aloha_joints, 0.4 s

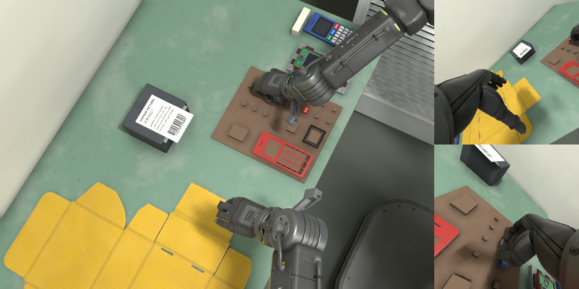R joints 82 34 -107 93 41 -59 84, 595 -126 820, 2 0 -100, 100 -7 2, 0, tips 15 29 91, 15 48 92, 5 36 58, -8 34 51, -18 34 46. L joints 119 55 -115 127 66 -69 78, 484 176 1011, 0 0 -100, -100 0 0, 81, tips 13 10 103, 18 -89 104, 3 -90 105, -11 -90 102, -24 -88 86. Torso joints 687. Camera 378 309 2010, 22 -22 -95, -88 -47 -9
[2.078, 0.953, -2.000, 2.222, 1.156, -1.202, 1.366, 1.00, 0.013, 0.010, 0.103, 0.018, -0.089, 0.104, 0.003, -0.090, 0.105, -0.011, -0.090, 0.102, -0.024, -0.088, 0.086, 1.437, 0.585, -1.864, 1.620, 0.716, -1.033, 1.472, 0.00, 0.015, 0.029, 0.091, 0.015, 0.048, 0.092, 0.005, 0.036, 0.058, -0.008, 0.034, 0.051, -0.018, 0.034, 0.046, 0.687]

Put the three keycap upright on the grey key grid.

[2.075, 0.952, -2.002, 2.224, 1.150, -1.201, 1.370, 1.00, 0.013, 0.010, 0.103, 0.018, -0.089, 0.104, 0.003, -0.090, 0.105, -0.011, -0.090, 0.102, -0.024, -0.088, 0.086, 1.476, 0.648, -1.867, 1.693, 0.756, -1.058, 1.443, 0.00, 0.015, 0.032, 0.089, 0.015, 0.046, 0.090, 0.005, 0.036, 0.058, -0.008, 0.035, 0.051, -0.017, 0.034, 0.047, 0.689]
